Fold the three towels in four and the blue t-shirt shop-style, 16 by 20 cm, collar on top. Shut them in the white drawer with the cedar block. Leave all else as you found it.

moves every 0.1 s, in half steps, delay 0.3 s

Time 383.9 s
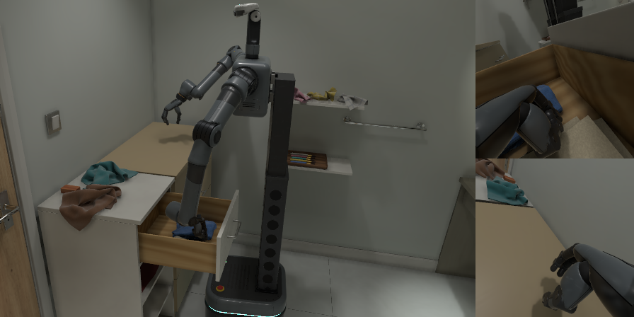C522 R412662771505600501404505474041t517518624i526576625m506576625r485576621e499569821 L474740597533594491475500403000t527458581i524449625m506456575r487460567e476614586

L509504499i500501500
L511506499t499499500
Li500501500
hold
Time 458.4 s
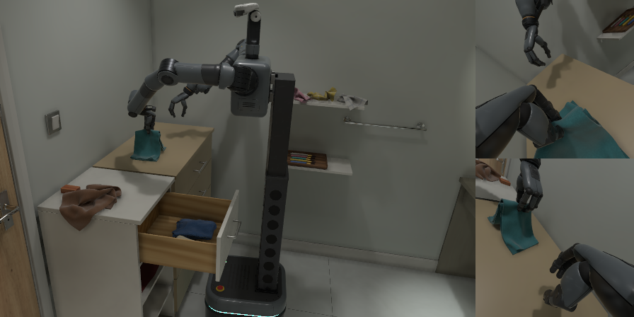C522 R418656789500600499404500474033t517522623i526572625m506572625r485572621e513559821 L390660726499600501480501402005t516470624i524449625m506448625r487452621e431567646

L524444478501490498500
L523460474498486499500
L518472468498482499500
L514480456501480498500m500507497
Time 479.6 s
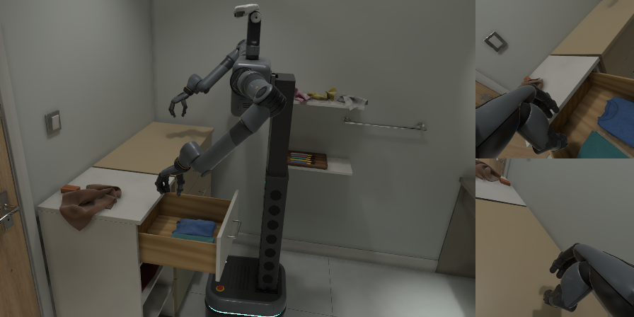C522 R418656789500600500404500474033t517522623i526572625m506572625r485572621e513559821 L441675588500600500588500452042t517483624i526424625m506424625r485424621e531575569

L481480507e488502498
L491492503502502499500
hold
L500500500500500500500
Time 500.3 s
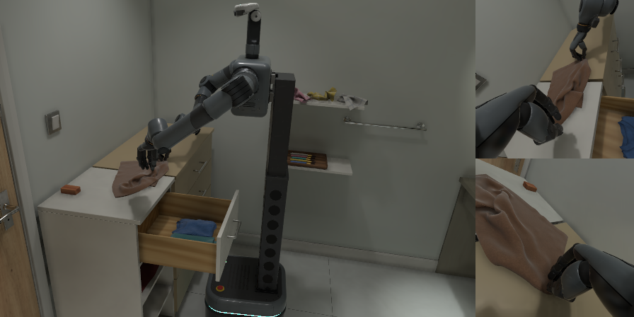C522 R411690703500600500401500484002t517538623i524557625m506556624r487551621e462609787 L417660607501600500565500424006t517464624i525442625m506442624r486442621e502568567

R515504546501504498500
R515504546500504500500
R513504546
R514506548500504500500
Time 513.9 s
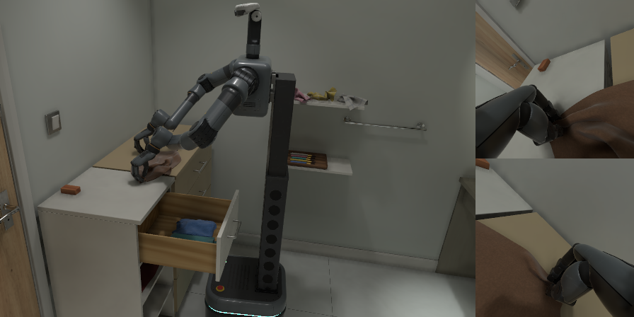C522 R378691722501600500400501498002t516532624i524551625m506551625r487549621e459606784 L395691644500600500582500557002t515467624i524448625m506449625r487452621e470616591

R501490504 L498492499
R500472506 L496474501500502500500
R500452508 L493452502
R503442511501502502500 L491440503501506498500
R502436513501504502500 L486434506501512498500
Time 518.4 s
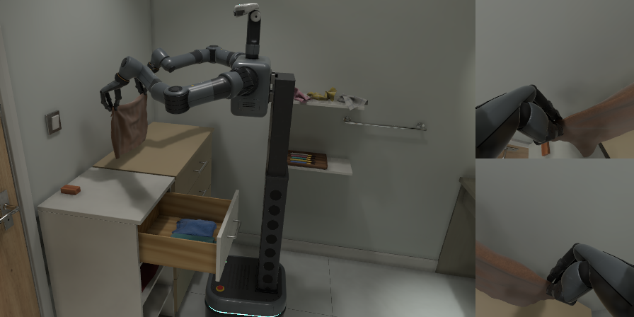C522 R376615750500600500404500527002t515533624i524551625m506552625r487548621e468568806 L361616667500600500600500494001t516466624i524448625m506449625r487452621e445586599

hold
hold
hold
hold
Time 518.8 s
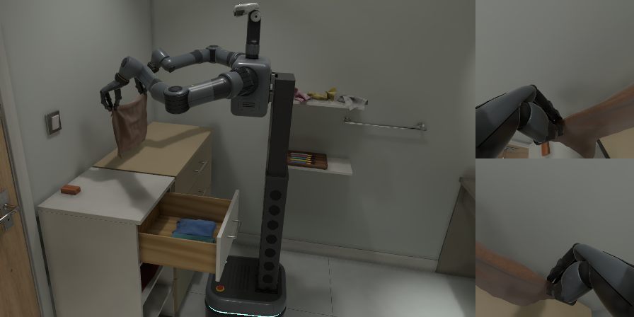C522 R376615750500600500404500527002t515533624i524551625m506552625r487548621e468568806 L361616667500600500600500494001t516466624i524448625m506449625r487452621e445586599

hold
hold
hold
hold
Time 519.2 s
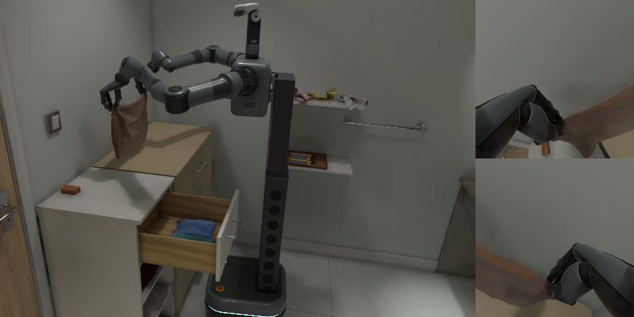C522 R376615750500600500404500527002t515533624i524551625m506552625r487548621e468568806 L361616667500600500600500494001t516466624i524448625m506449625r487452621e445586599

hold
hold
hold
R502510501 L502510501
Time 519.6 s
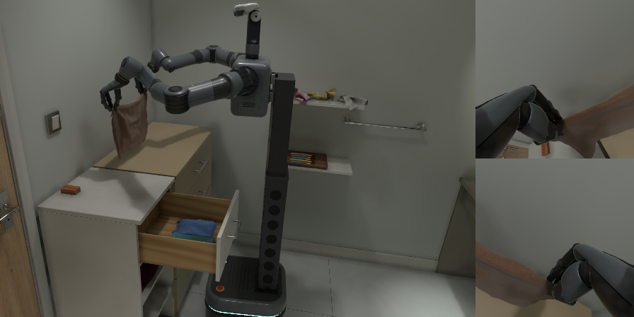C522 R376615750500600500404500527002t515533624i524551625m506552625r487548621e468568806 L361616667500600500600500494001t516466624i524448625m506449625r487452621e445586599

R502522501 L502520501
R504534501e500506500 L504532499
R506540502 L507538498
R515542498 L516542496
R524542497 L526542496
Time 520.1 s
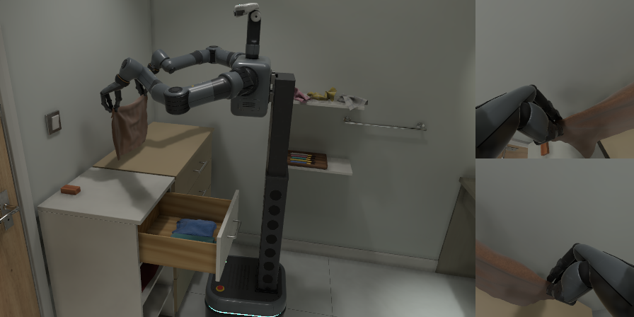C522 R376618750500600500404500527002t515533624i524551625m506552625r487548621e468569806 L361618667500600500600500494001t516466624i524448625m506449625r487452621e446587599

R533538495 L535538494
R542536492 L540536493
R544538493 L540536491
R540538493 L540536491
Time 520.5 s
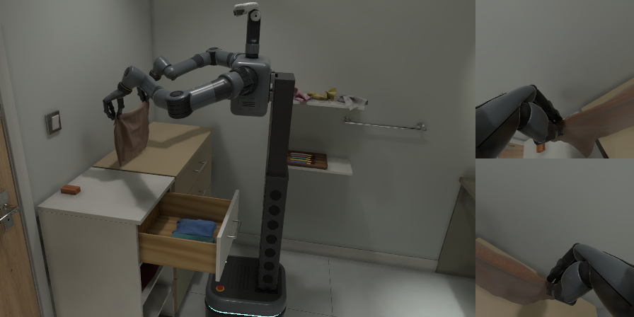C522 R379627750500600500404500527002t515533624i524551625m506552625r487548621e469571807 L364627667500600500600500494001t516466624i524448625m506449625r487452621e449591597

R538536493 L540536493e522504477
R540534493e516506509 L538536493e522502477
R540534493e514504509 L540536493e525512480
R540534493 L542534494e524510482
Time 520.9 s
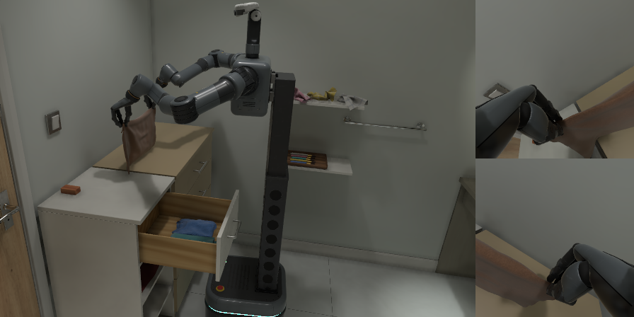C522 R388635748500600500404500527002t515533624i524551625m506552625r487548621e473575810 L373635665500600500600500494001t516466624i524448625m506449625r487452621e454594592

R542534492 L542532492e524510484
R542532492 L540532491e526510483
R542534494 L540534491e526508483
R542534494 L540534491
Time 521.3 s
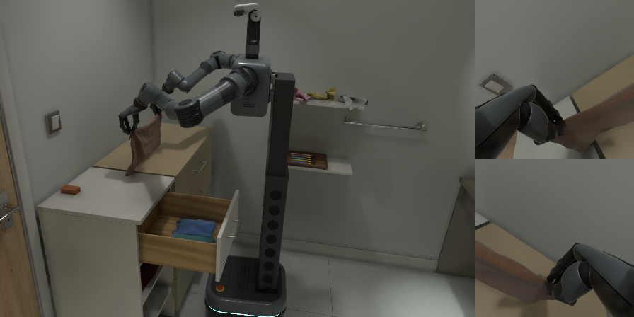C522 R396643747500600500404500527002t515533624i524551625m506552625r487548621e476576812 L382643664500600500600500494001t516466624i524448625m506449625r487452621e459596587

R542532492 L542532494
R544532493 L542532492
R544532493 L542532492
R542530494 L544530493
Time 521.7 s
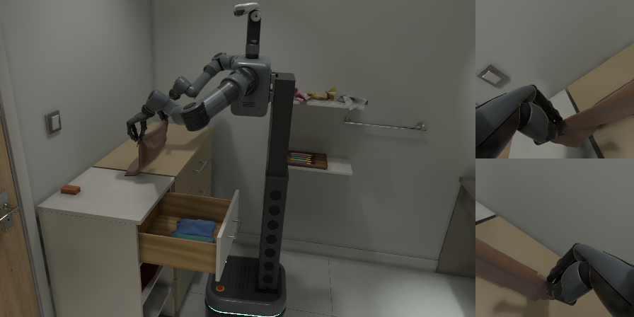C522 R405650745500600500404500527002t515533624i524551625m506552625r487548621e479580813 L391650662500600500600500494001t516466624i524448625m506449625r487452621e465598583

R544530493 L544530493
R544528493 L542528492
R540526493 L540526493
R533522494 L533522494
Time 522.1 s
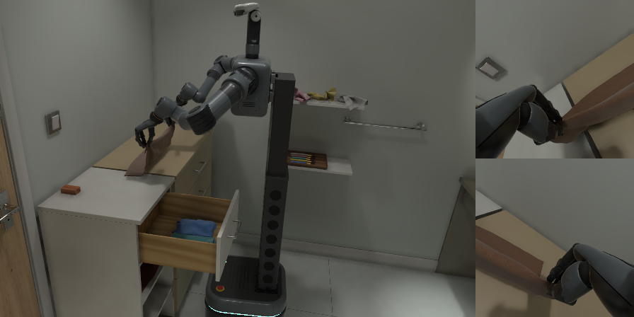C522 R415657744500600500404500527002t515533624i524551625m506552625r487548621e482583814 L400657660500600500600500494001t516466624i524448625m506449625r487452621e471599580

R526516496 L525516495
R518512497e500500500 L518512497
R508506500e498496499 L509506499
R502502501 L502502499
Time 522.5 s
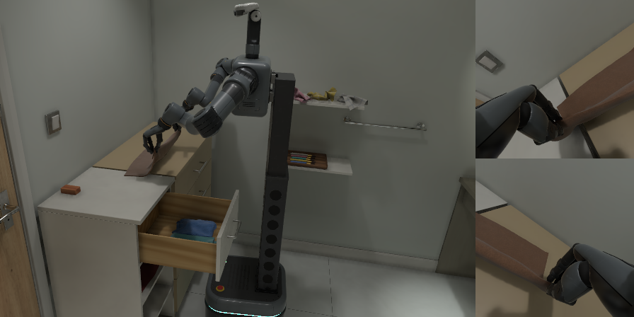C522 R423662742500600500404500527002t515533624i524551625m506552625r487548621e484587815 L409662659500600500600500493001t516466624i524448625m506449625r487452621e477601578

hold
R500500500
hold
hold
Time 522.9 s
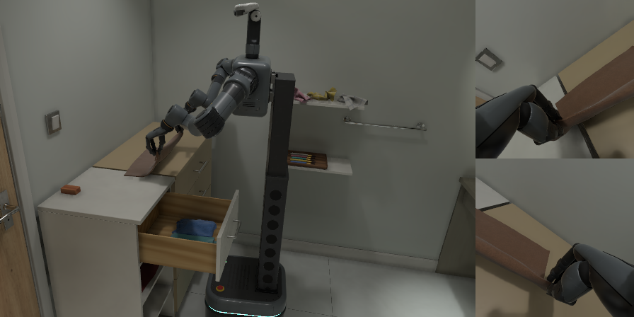C522 R426664742500600500404500527002t515533624i524551625m506552625r487548621e485587815 L411664659500600500600500494001t516466624i524448625m506449625r487452621e478601577

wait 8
R489500501500498500500 L496500501
R479500502 L489502501500498500500
R466500500499496498500 L480504502498496499500e483502509
R458500500499496496500 L474504502499496498500
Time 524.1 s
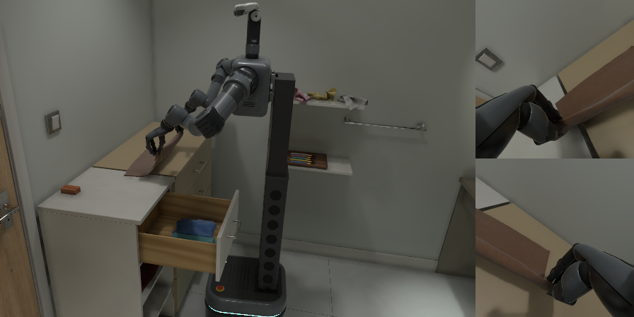C522 R426664742500600500404500527002t515533624i524551625m506552625r487548621e485587815 L411664659500600500600500494001t516466624i524448625m506449624r487452621e478601577

R451500502499496498500 L467506505501496498500
R449502503499494498500 L463508503501496498500
R449506503499496498500 L461508503499496498500
R449512503499496498500 L459508504499496496500
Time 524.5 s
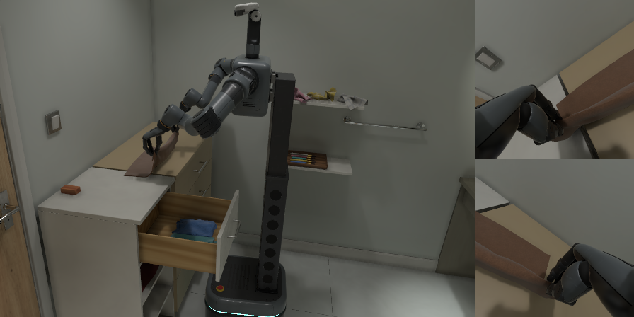C522 R419664742502600500403502525002t515533624i524551625m506552625r487548621e482587814 L408665659501600500600499496001t516466624i524448625m506449624r487452621e475602579

R451516504499496496500 L457512504501496496500
R451518504499496496500e474502484 L455514503501498496500
R453524504499498496500e472504481 L457520504499498496500
R457528504497498495500 L459526504500498494500
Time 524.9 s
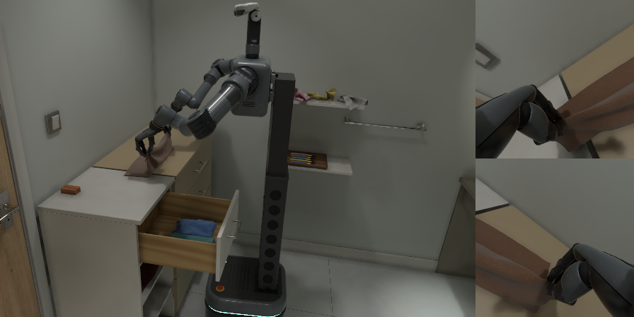C522 R407666743505600499402505521002t516533624i524550625m506552625r487548621e478588811 L398667660504600499600496499001t516466624i524448625m506449624r487452621e470604583

R461532503497498495500 L461530505500498494500
R463532503499498496500 L463530503500498494500
R468532503499500496500 L468532503
R474530502499500496500 L475530501501500496500
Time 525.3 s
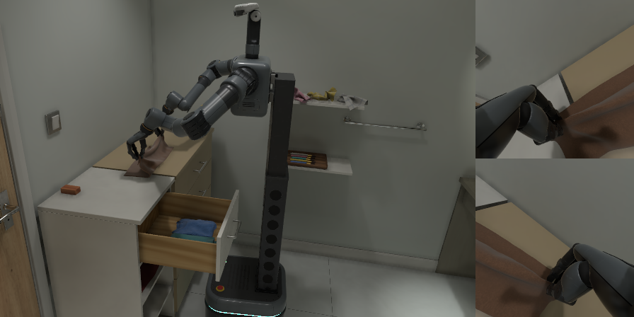C522 R398671743509600498402509519002t516533624i524550625m506552625r487548621e472589807 L390671660508600500600492501001t516466624i524448625m506449624r487452621e465607589

R483524501499500496500 L483524501501500496500
R489516501 L489516501
R496508501 L496508501
L500502500
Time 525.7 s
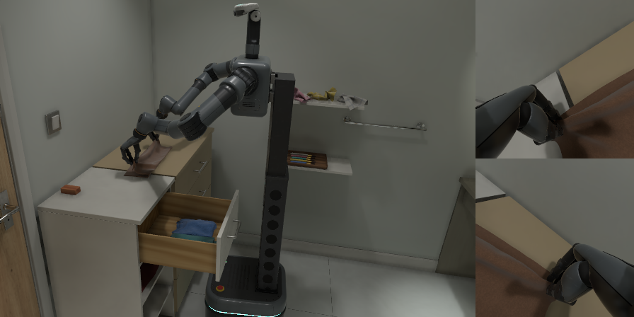C522 R390679744513599498403514518002t516533624i524550625m506552625r487548621e468593802 L382679661513599500599487502001t516466624i524448625m506449624r487452621e461610594

hold
hold
hold
hold
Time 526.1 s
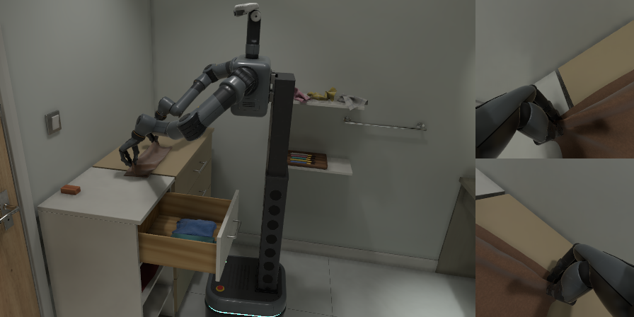C522 R389681744514599498403514518002t516533624i524550625m506552625r487548621e467594801 L381681661513599500599487502001t516466624i524448625m506449624r487452621e460611596

R496500501501500509500 L496500499500500508500
R493500502503500518500 L494500500499500516500e508504494
R493502502504500522500 L494502500500500521500
R495504503504500522500 L494504500499500523500
R498506501504500522500t503522492i499488495m500493497e513516504 L498506499499500523500
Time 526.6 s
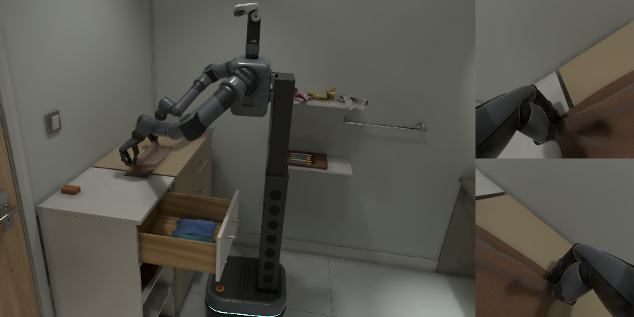C522 R389681744511599498402511518002t516533624i524550625m506552625r487548621e467595801 L381681661511599500599489502001t516466624i524448625m506449624r487452621e460611596

R498508501504500522500 L498508499500500521500
R500514500504500520500 L501514498500498519500
R500518500503500518500 L502518501500500519500
R502518501503500511500 L504518501500500513500
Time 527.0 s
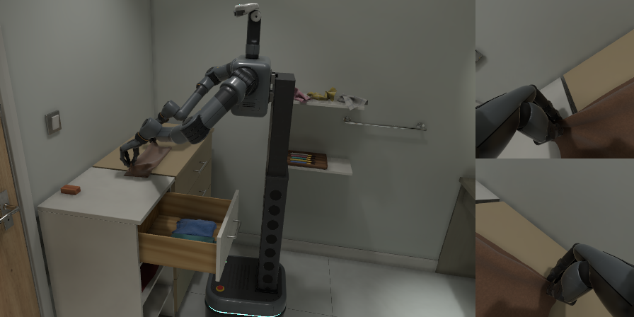C522 R387682744495600501402495518002t516533624i524551625m506552625r487548621e470598802 L379681661494600499600506502001t516466624i524448625m506449624r487452621e464614595

R506516500501500504500 L504516499
R509514499499500498500 L509514499501500498500
R511512499498500493500 L513512498500500494500
R513508500497500489500 L513510498500500487500
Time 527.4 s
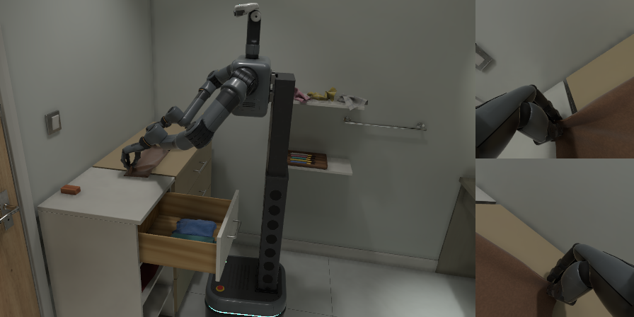C522 R386684745483598503403483518002t516533624i524551625m506552625r487548621e472603802 L379684661483598499598517502001t516466624i524448626m506449625r487452621e468618595

R513506500496500484500 L513506498501500484500
R509504499
L502502501499500496500
R500500500501500498500
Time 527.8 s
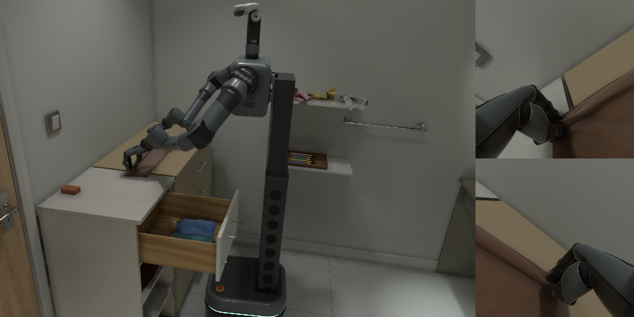C522 R389687744487599502403486518002t516533624i524551625m506552625r487548621e473604802 L381688661487599499599513502001t516466624i524448626m506449625r487452621e468619595

L500500500
Le497492497
hold
hold
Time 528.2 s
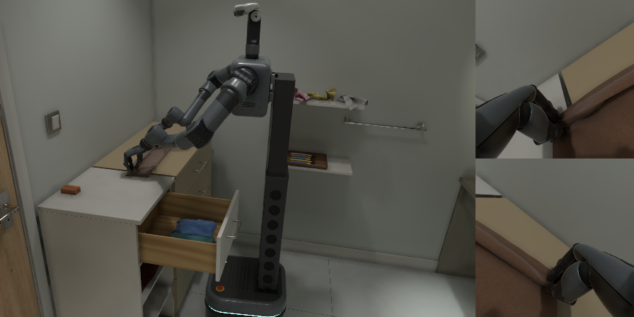C522 R390688744492600501402491519002t516533624i524551625m506552625r487548621e472603802 L383688661492600500600508503001t516466624i524448626m506449624r487452621e467618595

hold
hold
hold
hold
hold
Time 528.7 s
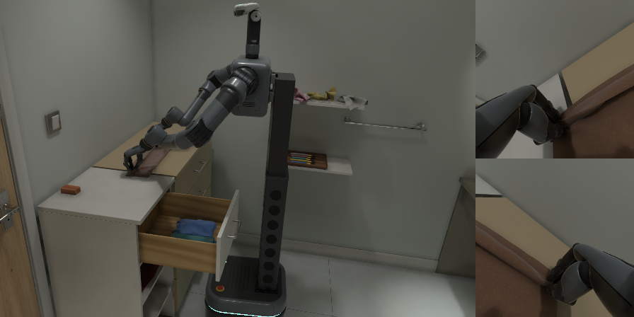C522 R390688744492600501402492518002t516533624i524551625m506552625r487548621e472603802 L383688661492600499600508502001t516466624i524448626m506449624r487452621e467617595

R498500501499500498500 L500500500501502498500
R498502501500498494500 L500502500500502494500
R498504499500498494500 L498504499500502494500
R500504500498500493500 L500504500500502494500
R499504502499500491500e490486499 L500504500500502492500
R498504501499498491500 L500504500500502492500
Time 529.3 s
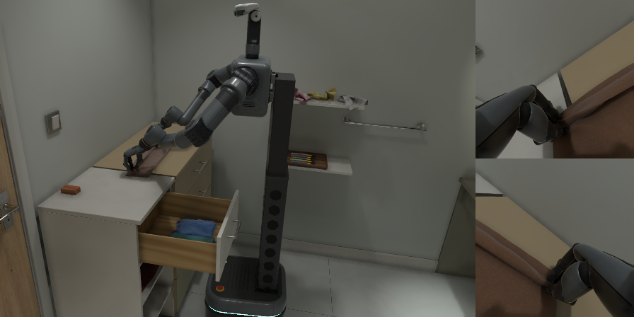C522 R390688744495600501402494518002t516533624i524551625m506552625r487548621e472602801 L383688661495600500600505502001t516466624i524448625m506449624r487452621e466616595

hold
hold
Rt503523492
L500500500
